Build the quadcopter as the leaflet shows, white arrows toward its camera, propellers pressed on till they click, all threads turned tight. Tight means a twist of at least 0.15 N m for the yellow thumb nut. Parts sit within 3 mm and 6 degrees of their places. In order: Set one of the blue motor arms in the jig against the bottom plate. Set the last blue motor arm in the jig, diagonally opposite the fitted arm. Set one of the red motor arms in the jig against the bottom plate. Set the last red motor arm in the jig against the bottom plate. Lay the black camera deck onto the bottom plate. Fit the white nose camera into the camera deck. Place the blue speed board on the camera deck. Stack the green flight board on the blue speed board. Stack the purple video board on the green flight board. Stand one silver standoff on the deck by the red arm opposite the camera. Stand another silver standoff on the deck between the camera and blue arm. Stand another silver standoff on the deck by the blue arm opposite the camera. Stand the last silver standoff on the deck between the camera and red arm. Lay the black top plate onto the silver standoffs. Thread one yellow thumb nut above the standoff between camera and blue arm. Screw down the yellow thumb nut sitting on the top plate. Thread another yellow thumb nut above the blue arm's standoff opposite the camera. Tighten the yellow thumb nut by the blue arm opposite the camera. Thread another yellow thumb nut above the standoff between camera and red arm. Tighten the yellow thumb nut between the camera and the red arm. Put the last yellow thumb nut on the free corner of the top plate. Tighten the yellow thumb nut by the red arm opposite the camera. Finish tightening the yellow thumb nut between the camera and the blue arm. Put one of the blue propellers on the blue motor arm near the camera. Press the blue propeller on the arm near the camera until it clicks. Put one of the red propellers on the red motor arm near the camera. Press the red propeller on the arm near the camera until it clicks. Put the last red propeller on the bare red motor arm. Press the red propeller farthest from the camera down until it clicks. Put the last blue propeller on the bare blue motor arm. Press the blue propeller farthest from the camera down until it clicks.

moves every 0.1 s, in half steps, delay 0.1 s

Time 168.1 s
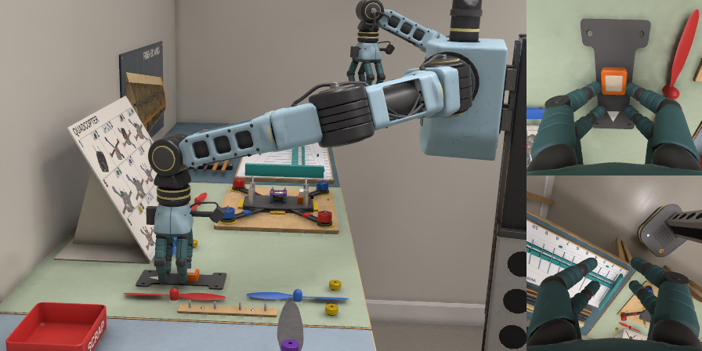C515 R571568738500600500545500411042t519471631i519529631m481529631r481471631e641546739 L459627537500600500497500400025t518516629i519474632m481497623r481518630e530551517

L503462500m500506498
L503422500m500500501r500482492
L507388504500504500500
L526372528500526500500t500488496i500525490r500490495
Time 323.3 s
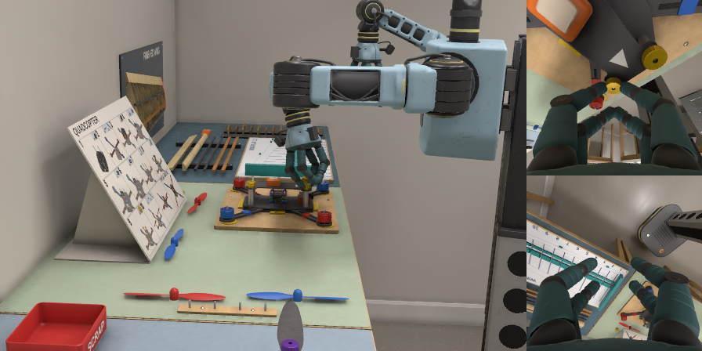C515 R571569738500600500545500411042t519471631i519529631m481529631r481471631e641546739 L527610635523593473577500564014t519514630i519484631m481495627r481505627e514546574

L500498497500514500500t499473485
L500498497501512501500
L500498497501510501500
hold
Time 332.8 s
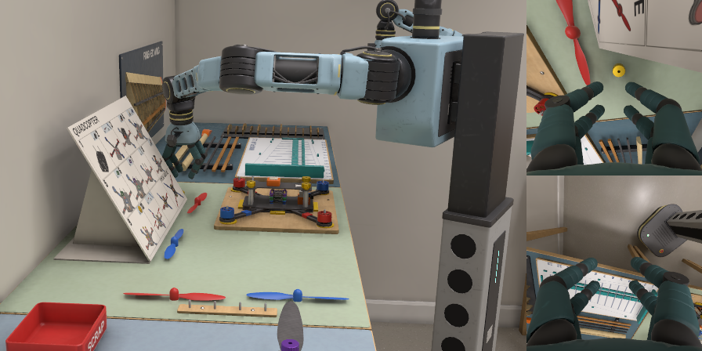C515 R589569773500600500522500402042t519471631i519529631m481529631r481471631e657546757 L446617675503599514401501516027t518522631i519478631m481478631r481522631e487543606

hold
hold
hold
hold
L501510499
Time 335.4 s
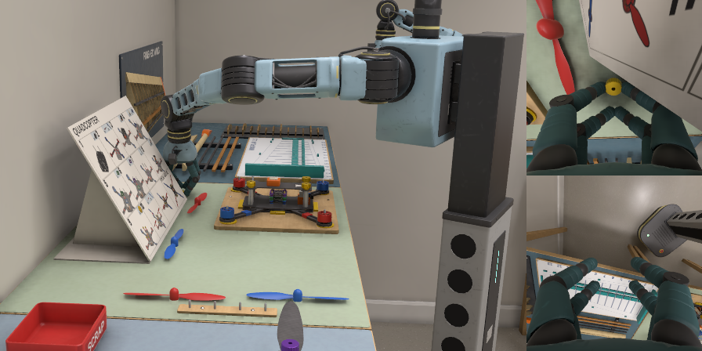C515 R589569773500600500522500402042t519471631i519529631m481529631r481471631e657546757 L446627675502599514401500511015t518515630i519483631m481495627r481507627e488548608

Lt500488496
hold
L501498499
hold
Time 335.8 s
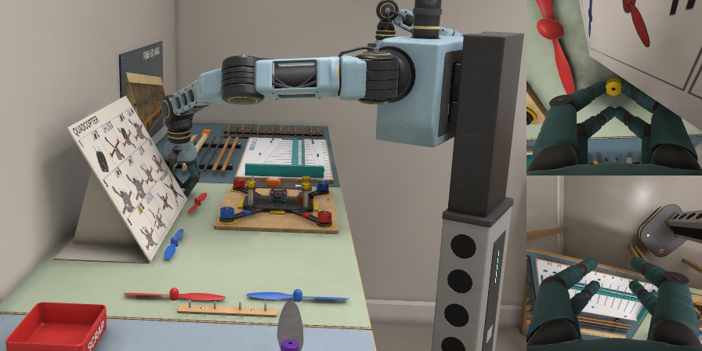C515 R589569773500600500522500402042t519471631i519529631m481529631r481471631e657546757 L446627675502599514401500511015t518515630i519483631m481495627r481507627e488548608

L503496497
L510484499500502500500
L523468504500508500500
L560452512500520500500
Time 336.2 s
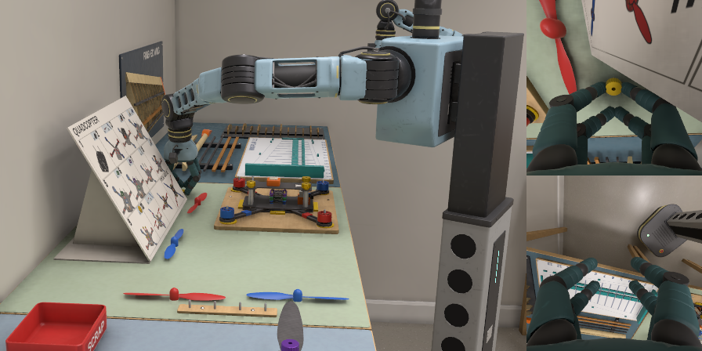C515 R589569773500600500522500402042t519471631i519529631m481529631r481471631e657546757 L447625676502599514401500513015t518515630i519483631m481495627r481507627e487547608

L601444520500536500500
L640440517500550500500
L658440505500558500500
L658438469500562497500e505454438
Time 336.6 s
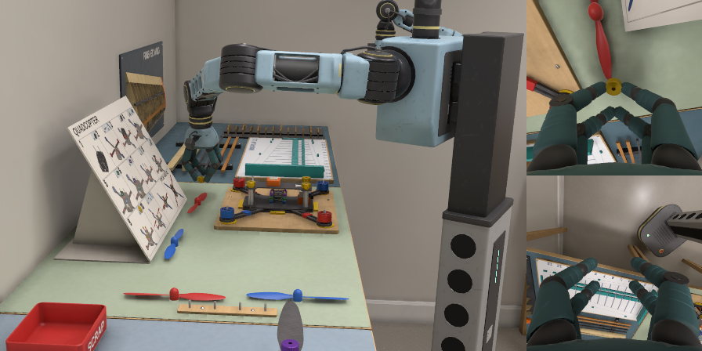C515 R589569773500600500521500402042t519471631i519529631m481529631r481471631e657546757 L466616679504599513407499536015t518515630i519483631m481495627r481507627e487540601

L648440432500564497500
L630444399499562496500
L611454387500556497500
L579474403499544499500
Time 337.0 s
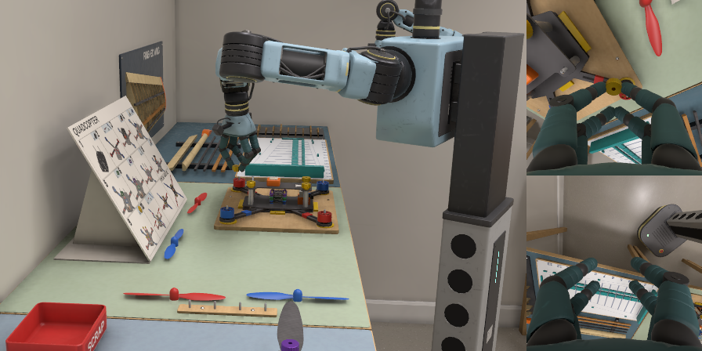C515 R590569773500600500522500402042t519471631i519529631m481529631r481471631e657546757 L489607666508599511425499566015t518515630i519483631m481495627r481507627e489534585

L552494432499530499500
L527504464497516497500
hold
L506502495
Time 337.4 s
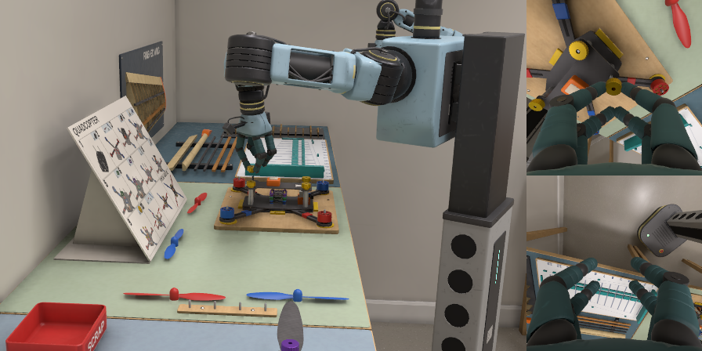C515 R589568773500600500521500402042t519471631i519529631m481529631r481471631e657546757 L495606657510599510434500575015t518515630i519483631m481495627r481507627e492535577

hold
hold
hold
hold
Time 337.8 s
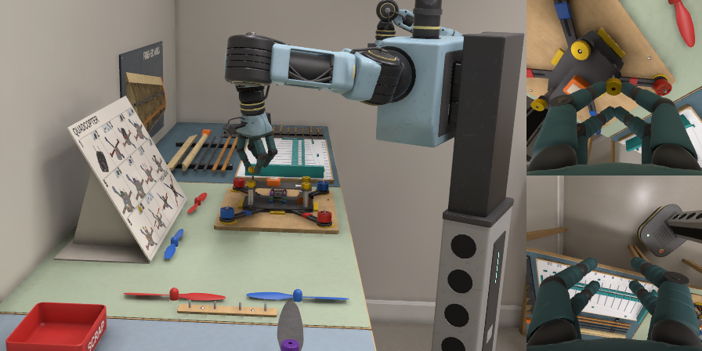C515 R589568773500600500522500402042t519471631i519529631m481529631r481471631e657546757 L496606657511599509434500575015t518515630i519483631m481495627r481507627e492535577

L500502497
L500506497
L502512496
L502516496
L500518497
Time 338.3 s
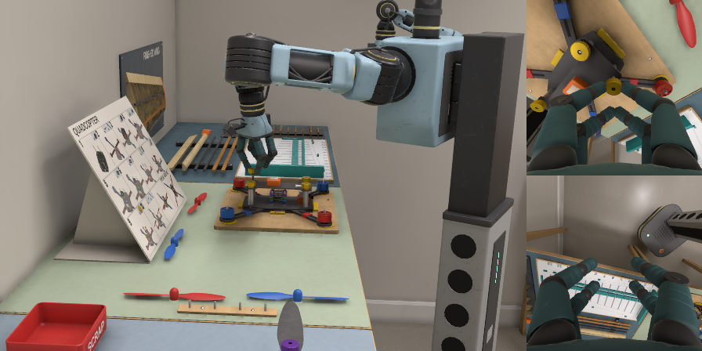C515 R589569773500600500522500402042t519471631i519529631m481529631r481471631e657546757 L496607657511599509434500575015t518515630i519483631m481495627r481507627e491536577

L500520497
hold
L501508499
hold
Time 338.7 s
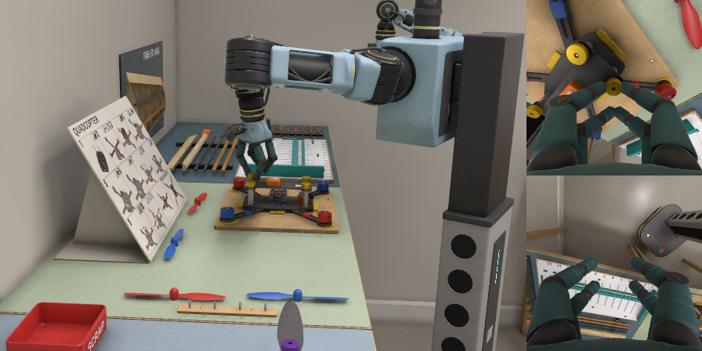C515 R589569773500600500521500402042t519471631i519529631m481529631r481471631e657546757 L496610657511599509434500575015t518515630i519483631m481495627r481507627e491537578

hold
L500498497t500491497i500515494m500507497r500493497
Lt500497499i500505498m500502499r500498499
L500496497t500501500i500499500m500499500r500501500
L500492497t500503500i500497500m500497500r500503500
L500482497t500505500i500495500m500495500r500505500
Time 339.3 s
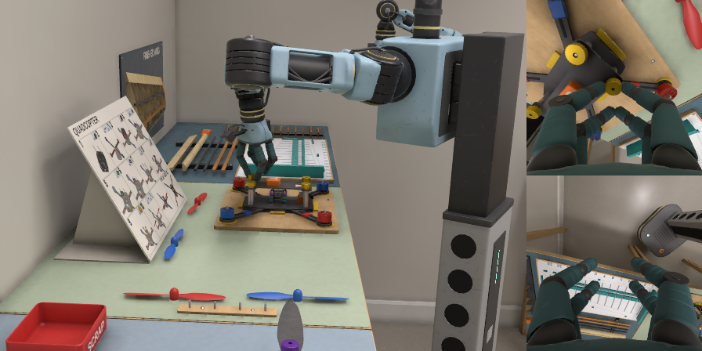C515 R589569773500600500522500402042t519471631i519529631m481529631r481471631e657546757 L495610657511599509434500575019t518517631i519481631m481494628r481509628e491537577

L500472497
L501476499t500502500i500498500m500495501r500504501
Lt500501500i500501500m500491502r500506502
L501494499i500501500m500491502r500507502
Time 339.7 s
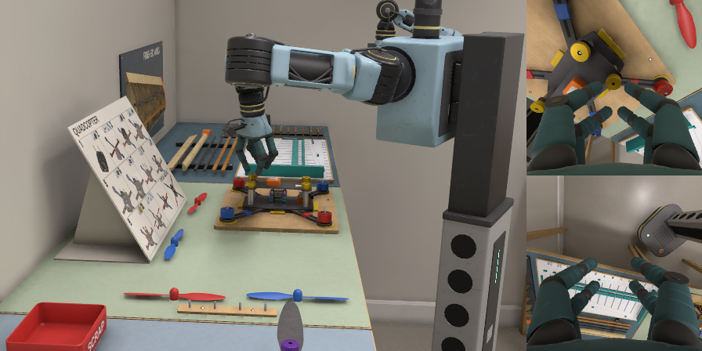C515 R589569773500600500521500402042t519471631i519529631m481529631r481471631e657546757 L495607657511599509434500575026t518520631i519478631m481486629r481514629e492536577

Lt500501500m500492502r500507502
Lm500494501
Lm500496501r500504501
L500496497501494499500t500502500i500498500m500496501r500504501
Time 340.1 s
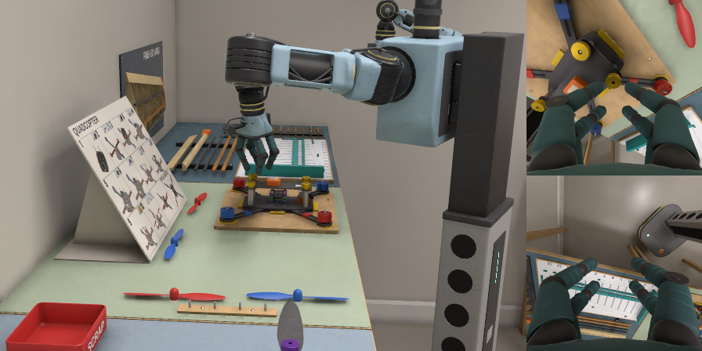C515 R589569773500600500522500402042t519471631i519529631m481529631r481471631e657546757 L495606657511599509434500575026t518521631i519479631m481480630r481520630e492536577

L500490497501486499500
L497484497503464497500e506492486
L493484496506440495500e511494473
L492486494510414493500e515498466
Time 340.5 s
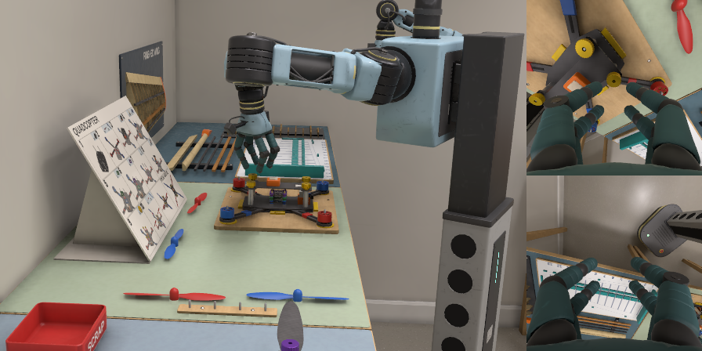C515 R589569773500600500522500402042t519471631i519529631m481529631r481471631e657546757 L495604657510599512422500563030t518523631i519477631m481478631r481523631e492535575

L489490494513396493500
L489492494514386498500
L489496494516382499500
L490496495516380502500
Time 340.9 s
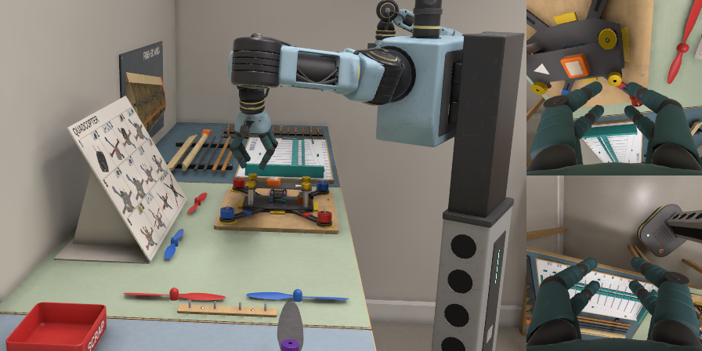C515 R589568773500600500522500402042t519471631i519529631m481529631r481471631e657546757 L493603656501597524400499506030t518523631i519477631m481477631r481523631e495536568

L490498495516378502500
L489500497515382505500e500498503
L490504498514390506500e492492518
L493508498510408507500
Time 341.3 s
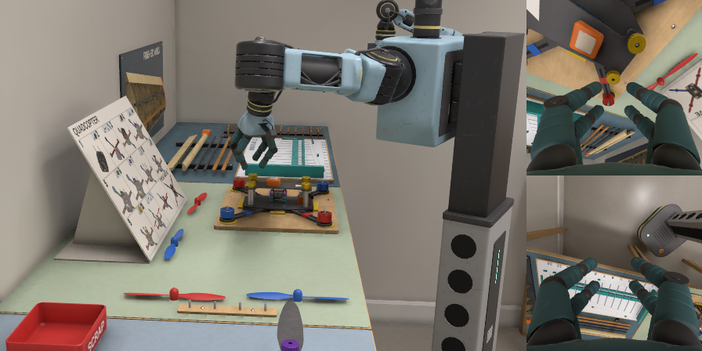C515 R589568773500600500522500402042t519471631i519529631m481529631r481471631e657545757 L490603656481595526419500442030t518523631i519477631m481477631r481523631e496536567

L496514498508434506500
L499514499504462504500
hold
hold
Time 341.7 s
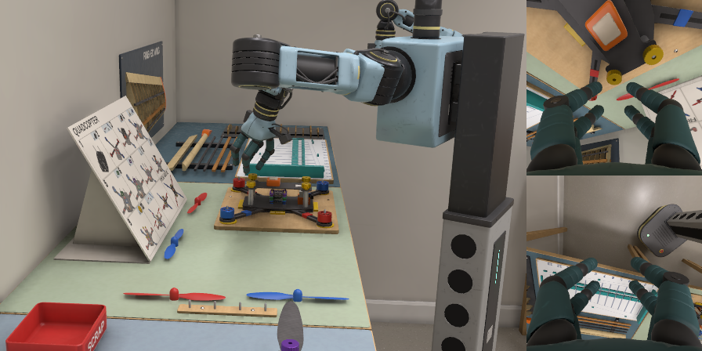C515 R589569773500600500522500402042t519471631i519529631m481529631r481471631e657546757 L489605656471593522439500421030t518523631i519477631m481477631r481523631e494536570

L501500499500498500500
hold
hold
L500508497
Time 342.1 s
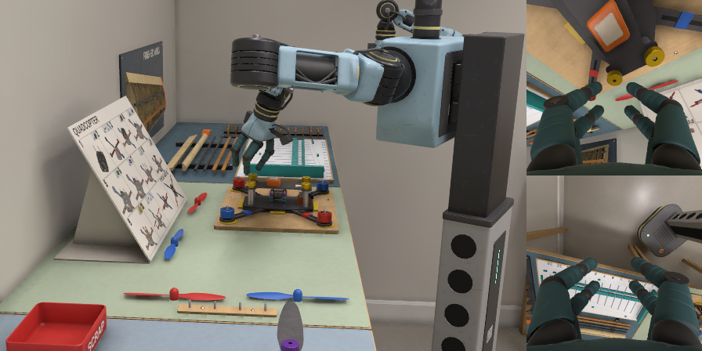C515 R589569773500600500521500402042t519471631i519529631m481529631r481471631e657546757 L489605656471593522440500420030t518523631i519477631m481477631r481523631e494536571

L500516497501498499500
L500522497
L500522497
L500516497
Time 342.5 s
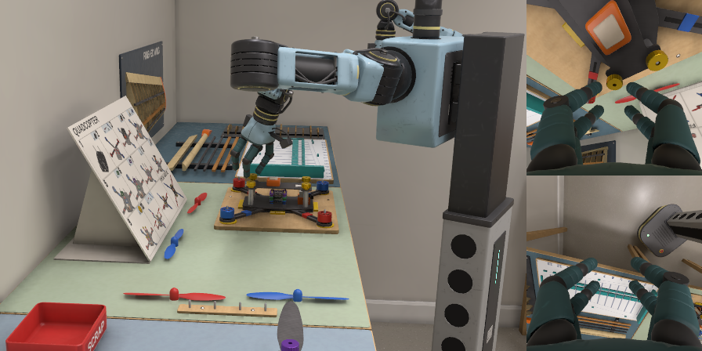C515 R589568773500600500522500402042t519471631i519529631m481529631r481471631e657546757 L489608656472593522441501420030t518523631i519477631m481477631r481523631e494537571

hold
hold
hold
L501498499500506500500t500496500i500504500m500505500r500495500
L501498501499512501500
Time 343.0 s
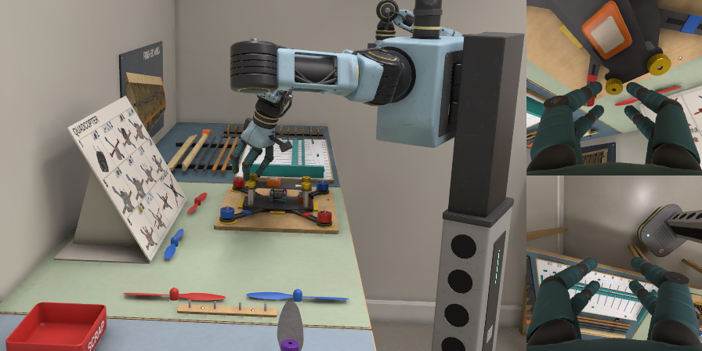C515 R589569773500600500522500402042t519471631i519529631m481529631r481471631e657546757 L489610656472593522440501420030t518523631i519477631m481477631r481523631e494538571

L501498501499526501500t500496500i500504500
L504500502500542500500t500496500i500504500m500505500r500495500
L507500502500570500500t500496500i500504500m500504500r500496500e515498469
L511500503500594500500t500496500i500504500
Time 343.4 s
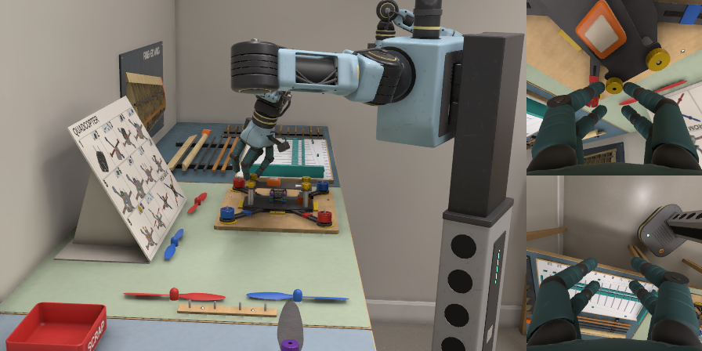C515 R589569773500600500522500402042t519471631i519529631m481529631r481471631e657546757 L489610657475594526428500431020t518518631i519481631m481483631r481517631e495538568

L513500502500620500500t500498499i500503499m500503499r500497499
L514498503501636499500t500494497i500511496m500510496r500490496
L514498500503648500500t500489496i500518493m500516493r500484493
L516498499503652500500t500488495i500519492m500516492r500484492
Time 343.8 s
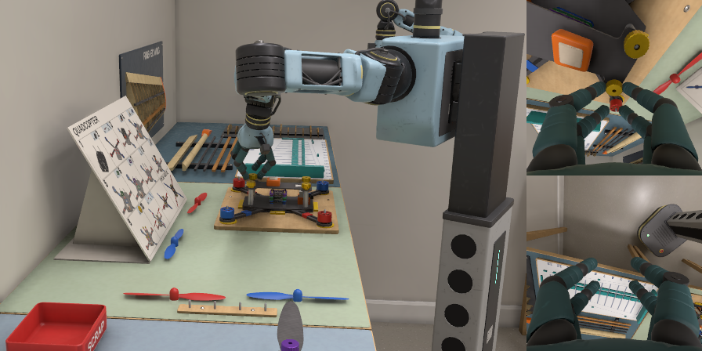C515 R589568773500600500522500402042t519471631i519529631m481529631r481471631e657545757 L492610657497594534400500491017t518516630i519483631m481489629r481511629e497539564

L514498495503654500500t500488496i500519492m500511495r500488495
L514498492503654500500r500491496e473496553
L513498488501654499500e470492564
L512496486501654499500e470490573
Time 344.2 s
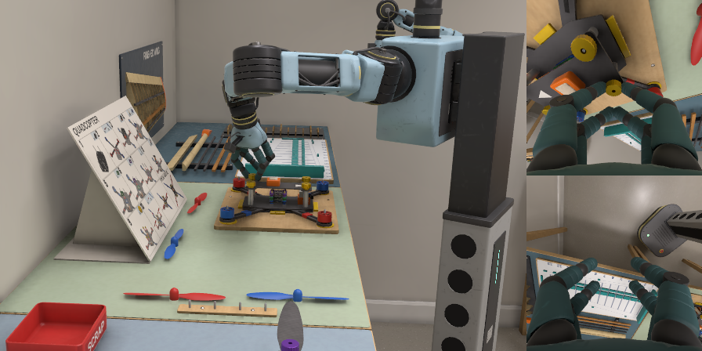C515 R589569773500600500521500402042t519471631i519529631m481529631r481471631e657545757 L495610656528594522437500578015t519515630i519483631m481494627r481506627e494539571

L508496485501654499500
L503498483501654499500
L501498483501654499500
L498498483500654500500e484494576
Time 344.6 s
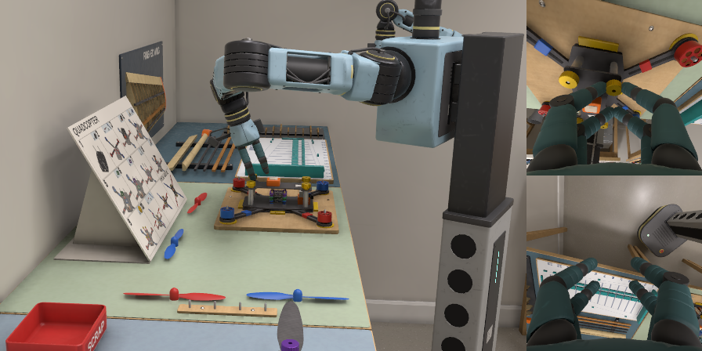C515 R589569773500600500521500402042t519471631i519529631m481529631r481471631e657546757 L496610653536593496510500600015t519515630i519483631m481494627r481506627e489538584

L493498484500652500500e488492569
L490498487500652500500e493488559
L488498490500652500500e496488548
L486498491500652500500e499484534
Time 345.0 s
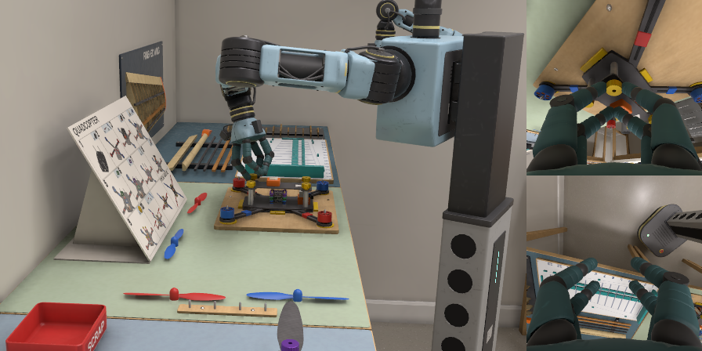C515 R589569774500600500522500402042t519471631i519529631m481529631r481471631e657545757 L494610651520593470583500556015t519516630i519484631m481494627r481506627e488537594

L485498495500652500500e501484521
L484498498500652500500e503482509
L483498502500652500500
L486498505500652500500
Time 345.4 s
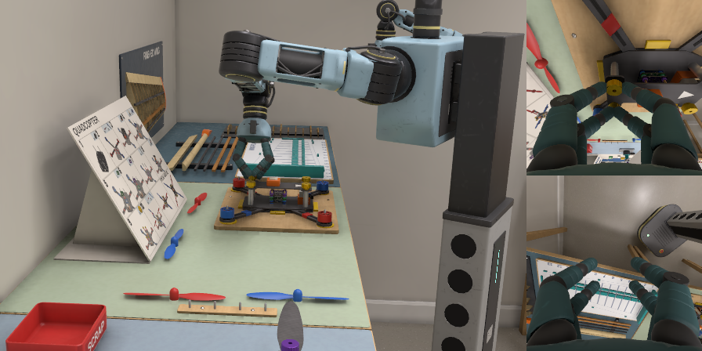C515 R590569774500600500522500402042t519471631i519529631m481529631r481471631e657546757 L491610650490593466596500472015t519516630i519484631m481494627r481506627e488534596

L487498507500652500500
L490498510500652500500
L493498513500652500500e512490434
L497498514500644500500e515492428
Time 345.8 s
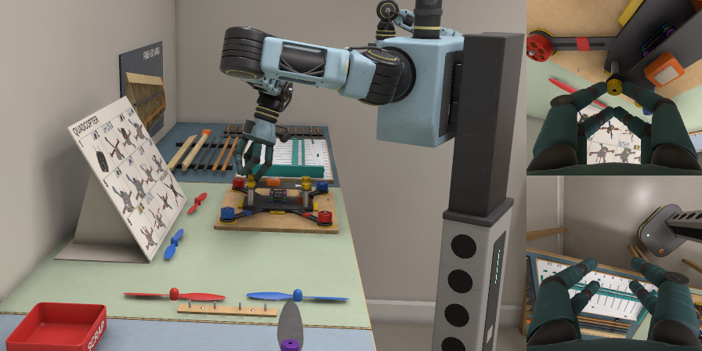C515 R590569773500600500522500402042t519471631i519529631m481529631r481471631e657546757 L489610652467593486540500408015t519516631i519484631m481494627r481506627e489533589

L498498510500602500500
L500498506500556500500
hold
hold
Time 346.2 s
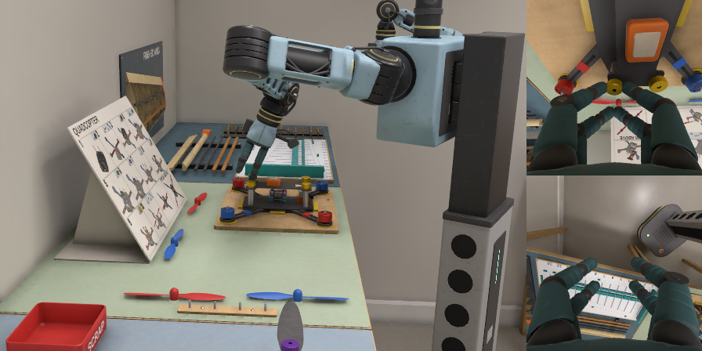C515 R589568773500600500522500402042t519471631i519529631m481529631r481471631e657545757 L489610654464593505485499401015t519516631i519484631m481494627r481506627e490532582

hold
L499498499
L501500499500500500500
hold
hold
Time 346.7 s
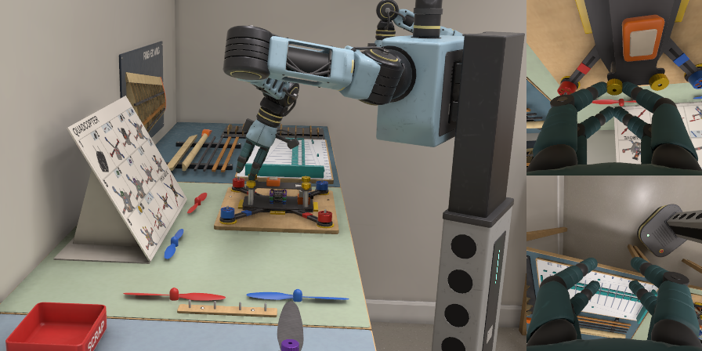C515 R589568773500600500522500402042t519471631i519529631m481529631r481471631e657545757 L489610654464593505483499401015t519516631i519484631m481494627r481506627e490532582

hold
L501500499500500500500
hold
hold
Lm500508496r500492496
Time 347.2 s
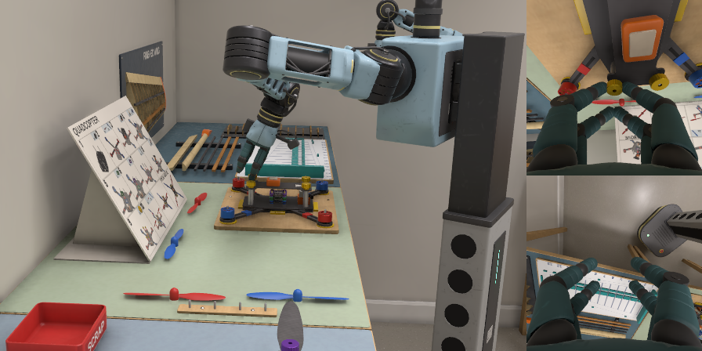C515 R589568773500600500522500402042t519471631i519529631m481529631r481471631e657545757 L489610654464593505482499402015t519516631i519484631m481494627r481506627e490532582

Lt500491497i500513495m500506497r500495497
L499498499501492499500t500497499i500504499m500501499r500499499
L497496497501484499500t500501500i500499500m500497500r500503500
L499496496501468499500t500503500i500497500m500495500r500505500
L499498493501452499500t500505500i500495500m500494501r500506501
L500500492501426499500
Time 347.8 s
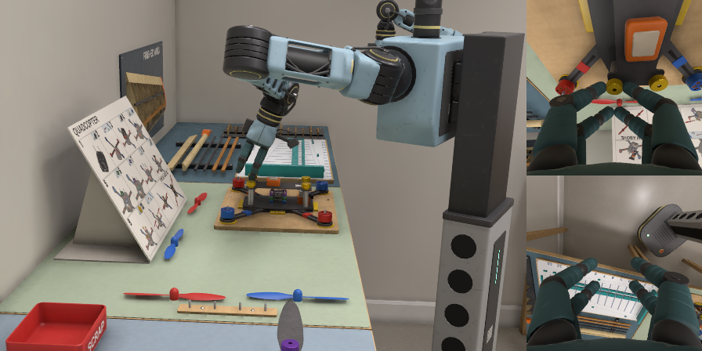C515 R589569773500600500521500402042t519471631i519529631m481529631r481471631e657545757 L488610654464593502493499400020t519519631i519482631m481491627r481509627e490532584

L503500489500402500500i500498500m500496501r500504501
L506500486500378500500t500501500i500499500m500493502r500507502
L509498486499364501500m500492502r500508502e491506558
L512500486499354501500i500499500m500493502r500507502e493508545
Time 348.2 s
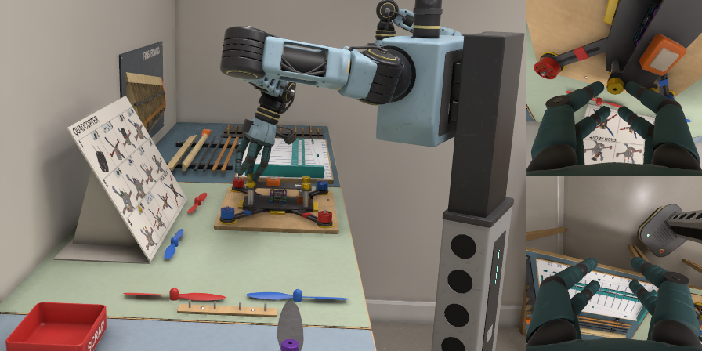C515 R589569773500600500521500402042t519471631i519529631m481529631r481471631e657545757 L489610652469594482549500413027t519522631i519479631m481485629r481515629e488533592

L514498489500350503500m500495501r500505501e495510532
L516500491500350503500m500497501r500503501e497516520
L516498493500350500500m500498501e497518503
L517500498500350500500e499514490
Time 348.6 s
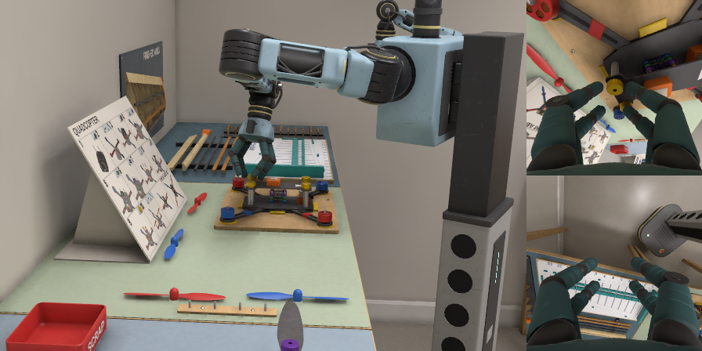C515 R589569774500600500522500402042t519471631i519529631m481529631r481471631e657545757 L492610650497593464600500490027t519522631i519478631m481479631r481521631e488535597

L516500502500350500500
L514500503500350500500
L513498507500348500500
L511498509500348500500
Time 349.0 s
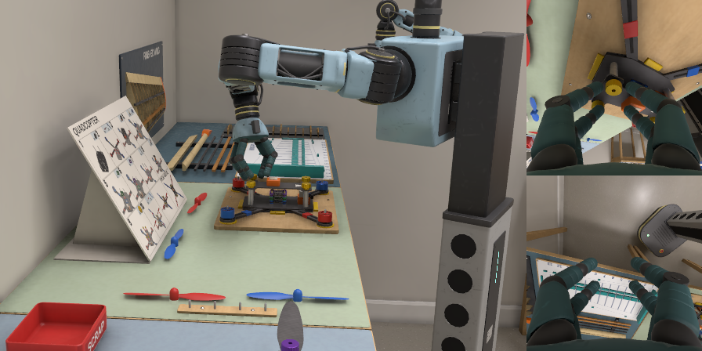C515 R589569774500600500521500402042t519471631i519529631m481529631r481471631e657546757 L495610651522593472579500561027t519522631i519478631m481478631r481521631e488538591

L507500510500348500500e512506437
L505500511500350500500e516502433
L501500513500350500500e522498424
L498498513500350500500
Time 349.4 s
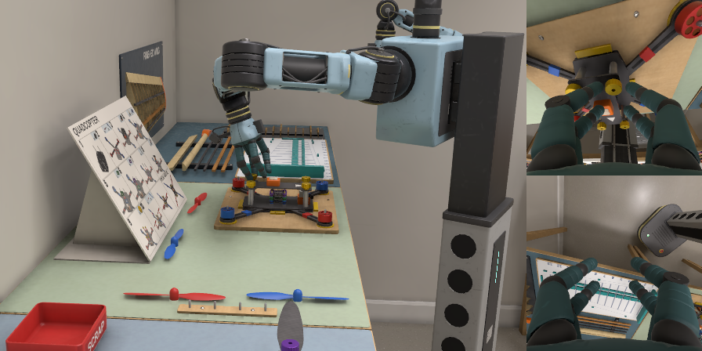C515 R589569773500600500521500402042t519471631i519529631m481529631r481471631e657546757 L496610654535594503493500600027t519522631i519478631m481478631r481521631e490538580

L495498513500348500500
L491498511501348499500
L490498510501348499500
L489500505501350499500
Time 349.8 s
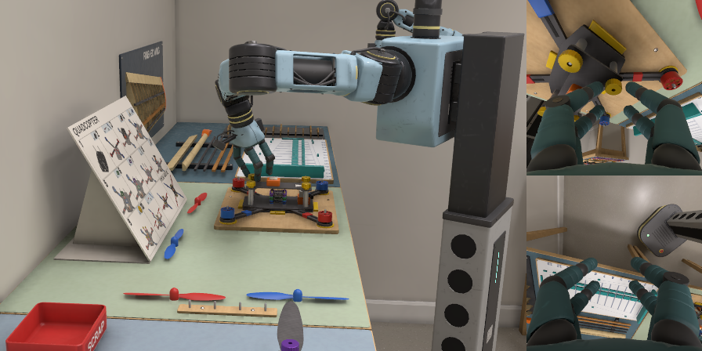C515 R589568773500600500522500402042t519471631i519529631m481529631r481471631e657546757 L495610657523594526426499567027t519522631i519478631m481478631r481521631e495539568

L489500502501350499500e518496469
L487498501501348499500e506490492
L487498498501348499500
L487498495501348501500
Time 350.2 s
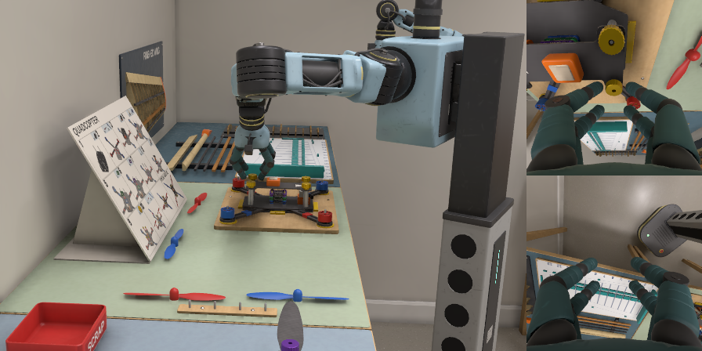C515 R589568773500600500521500402042t519471631i519529631m481529631r481471631e657545757 L492610657495594535401500487027t519522631i519478631m481478631r481521631e497538565

L487498493501358501500
L492498494503400503500
hold
L500498497501480501500
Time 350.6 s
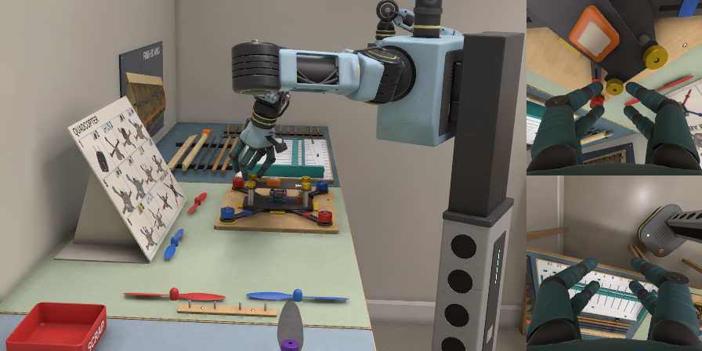C515 R589569773500600500522500402042t519471631i519529631m481529631r481471631e657545757 L489610656473593523434500425027t519522631i519478631m481478631r481521631e494538571

hold
hold
L500500497
hold
